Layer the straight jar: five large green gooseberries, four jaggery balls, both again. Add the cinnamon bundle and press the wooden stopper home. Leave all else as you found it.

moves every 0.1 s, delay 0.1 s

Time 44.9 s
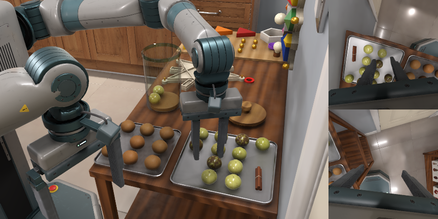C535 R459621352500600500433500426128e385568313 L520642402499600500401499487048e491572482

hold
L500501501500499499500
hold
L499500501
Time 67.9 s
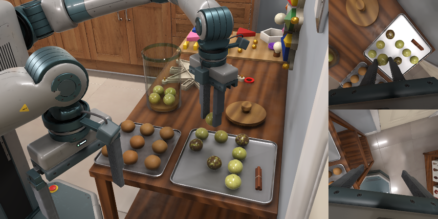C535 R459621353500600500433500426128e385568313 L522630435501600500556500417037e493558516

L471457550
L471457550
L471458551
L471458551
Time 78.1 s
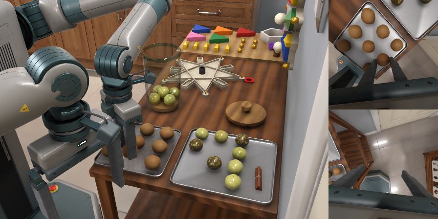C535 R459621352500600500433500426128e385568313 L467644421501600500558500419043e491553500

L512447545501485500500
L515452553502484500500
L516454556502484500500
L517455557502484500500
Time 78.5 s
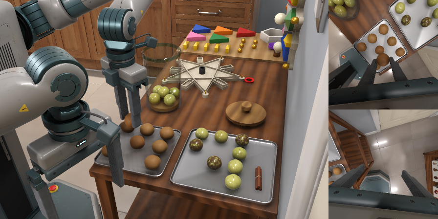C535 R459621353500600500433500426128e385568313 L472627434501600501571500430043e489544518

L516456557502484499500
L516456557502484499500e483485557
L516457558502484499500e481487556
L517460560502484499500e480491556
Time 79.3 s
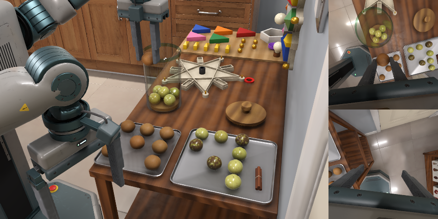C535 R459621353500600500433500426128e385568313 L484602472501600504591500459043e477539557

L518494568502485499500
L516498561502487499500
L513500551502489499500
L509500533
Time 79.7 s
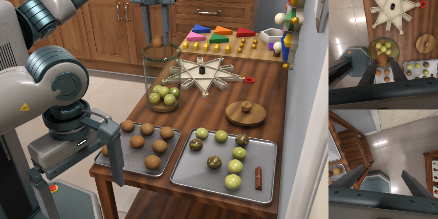C535 R459621353500600500433500426128e385568313 L491600493501600505597500474043e471546573

L504500517501496499500
hold
hold
hold
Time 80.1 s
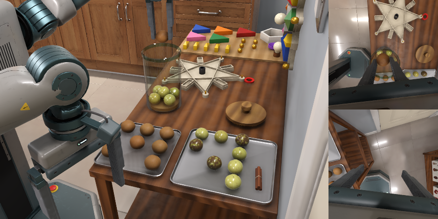C535 R459621353500600500433500426128e385568313 L493601499502600506598500479043e469548576

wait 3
L498498499
L498498498
hold
hold
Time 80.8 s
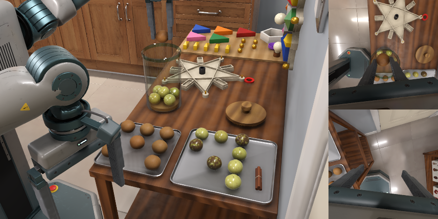C535 R459621353500600500433500426128e385568313 L492600499502600507598500479043e470547576

L499499500
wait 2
L501516500500503500500
L503534500501506500500e506512499
L503553501501509500500e507520502
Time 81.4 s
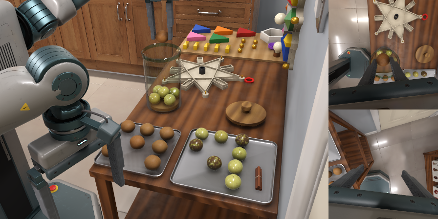C535 R459621353500600500433500426128e385568313 L493603499502600506597500478043e470549576

L502564501500511500500e508526503
L500569502500510500500e508528504
L499568502500508500500
L499559502
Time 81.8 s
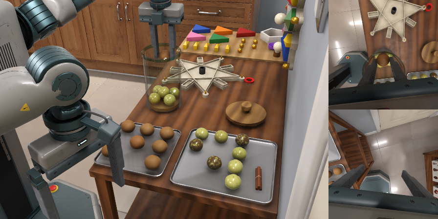C535 R459621353500600500433500426128e385568313 L494623499502600507594500467043e473557577

L498548501
L499531500
L499517500499500500505
hold
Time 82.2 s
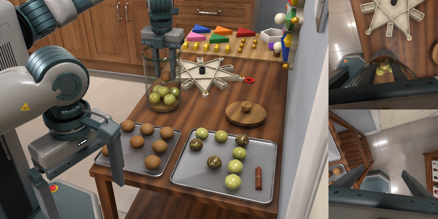C535 R459621353500600500433500426128e385568313 L494639499502600507593500465043e474563577

hold
L499499500
hold
hold
L498480499
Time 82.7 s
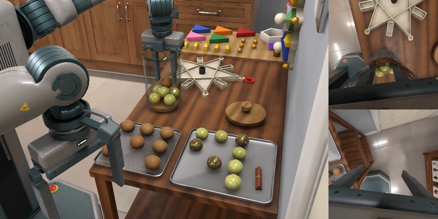C535 R459621353500600500433500426128e385568313 L494640500502600506594500465048e474563578

L498460498e497482496
L498441497
L497431497
L497426497
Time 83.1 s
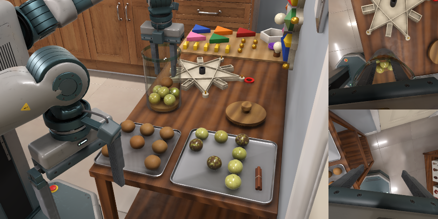C535 R459621353500600500433500426128e385568313 L494627499503600506594500465048e472557577

L496427494501501500500
L488439481501507500500e502466478
L479456465500513501500e508466467
L471475451500518501500e513469459
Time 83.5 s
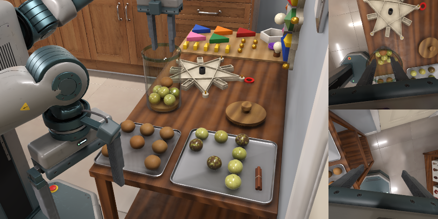C535 R459621353500600500433500426128e385568313 L492606496503600506592500461048e472547572

L467491443500521502500e517474453
L466504441499521502500
L466514441499522502504
L466522442498521502500
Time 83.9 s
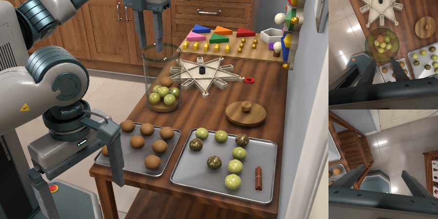C535 R459621353500600500433500426128e385568313 L482602478503600506581501442049e477539557

L466529445498521502500
L467534446498521502500
L468538448498522502500e521506443
L469539449498522502500
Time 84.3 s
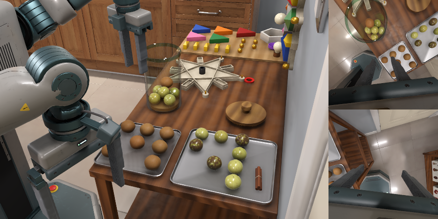C535 R459621353500600500433500426128e385568313 L471612460502600505565502424052e484539538

L469539450498522502500
L469540450498521501500
L469540450498521501500
L470541452498521501500
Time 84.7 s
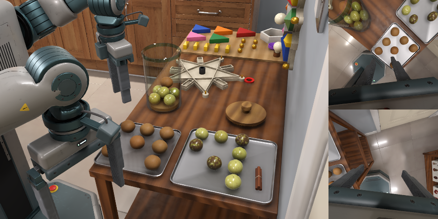C535 R459621353500600500433500426128e385568313 L461625444501600503545502411052e488543518

L472542456498521501500
L478541466498518501500e506525453
L484538476498515501500
L491526487498510501500
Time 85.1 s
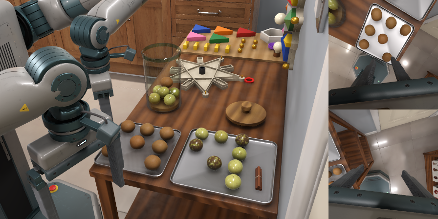C535 R459621352500600500433500426128e385568313 L453638430501600502524502403052e490551501

hold
hold
hold
hold
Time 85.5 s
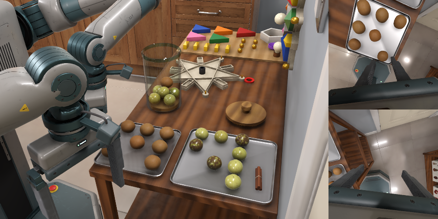C535 R459621353500600500433500426128e385568313 L451644428500600501517501402052e491553499

hold
hold
L500500502
hold
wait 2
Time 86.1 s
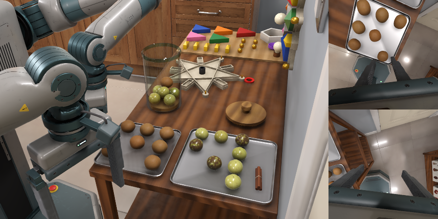C535 R459621353500600500433500426128e385568313 L451644428500600500517500402052e491553499

hold
L499511502
L499523502
L499531502
L499529502
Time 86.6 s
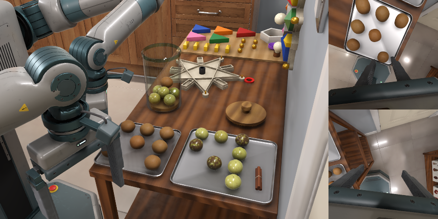C535 R459621353500600500433500426128e385568313 L451649428500600500517500402052e492557498

L499520501
hold
hold
L499500501500500499497
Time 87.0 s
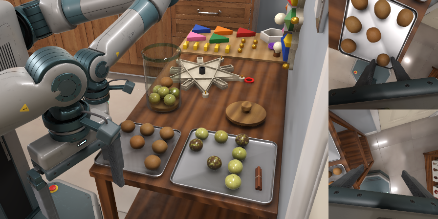C535 R459621353500600500433500426128e385568313 L451654428500600500518500402052e493561497

L499499501500500499496
L499499501500500499497
hold
L500499501499500500497
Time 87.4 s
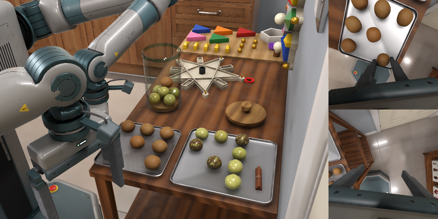C535 R459621353500600500433500426128e385568313 L451655428501600501517500402046e492560497

hold
L500499501500500500497
hold
L499497501
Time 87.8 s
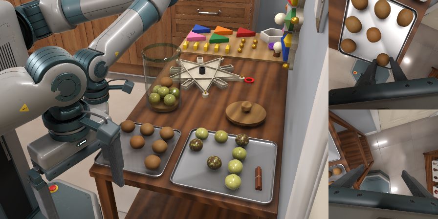C535 R459621353500600500433500426128e385568313 L451654428501600500517500402042e493560497

L499484501
L500468502
L503452507499503500500
L507443514499506499500e493467529
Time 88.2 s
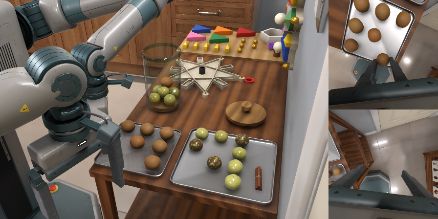C535 R459621352500600500433500426128e385568313 L451647429501600500517500401042e492556499

L514443526499509499500e493469543
L520447536500511499500
L525452544500511499500
L527456547500511499500
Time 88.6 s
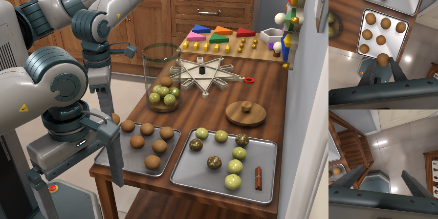C535 R459621353500600500433500426128e385568313 L457629438502600499506499400042e490546515

L527457548500511499500
L527457548500511498500
L527457548501511498500
L527457549501511498500
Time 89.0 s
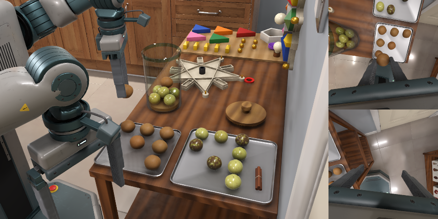C535 R459621353500600500433500426128e385568313 L467616453503600498494498400042e487544537

L529460549501512498500e482499554
L531463550501512498500
L535470552501511498500
L538477552501511498500
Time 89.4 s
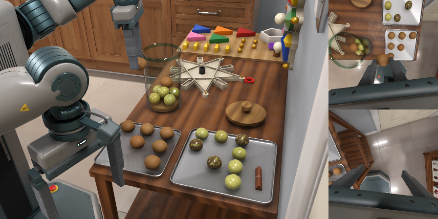C535 R459621353500600500433500426128e385568313 L477603469505600498480499402042e481545555

L541486552501511498500
L542492551501511498500
L539497545501509498500
L532499537501508499500
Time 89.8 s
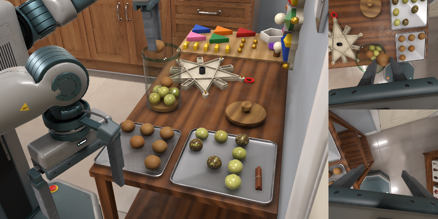C535 R459621353500600500433500426128e385568313 L491600485506600497469499405042e476552569

L521500524e493508515
Le496502507
hold
hold
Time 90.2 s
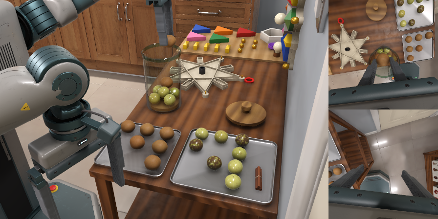C535 R459621353500600500433500426128e385568313 L497600491506600497465500407042e474555573

L499499500500500499500
hold
L500508499
L501524498
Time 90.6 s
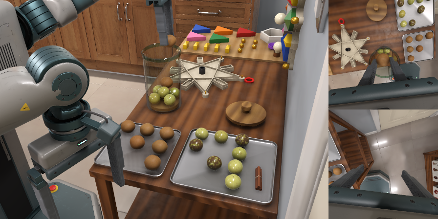C535 R459621353500600500433500426128e385568313 L497601491507600497464500407042e474555573

L502543497
L502558498
L501567499
L501570500e505528503
